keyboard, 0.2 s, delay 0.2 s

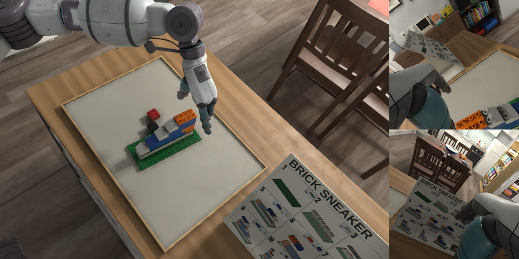R 212 483 -16, 0 100 0, 82 0 57, 119, tips 21 -14 152, 30 130 154, 6 130 155. L 84 688 467, 0 100 -1, -57 1 82, 81, tips 21 11 152, 21 -126 154, 8 -54 93. Base. Camera 848, 10 85 51, 99 -12 0

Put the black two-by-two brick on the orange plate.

L> a16 f1 w5 q11 x20 thumb 0 -1 0 index 0 7 0
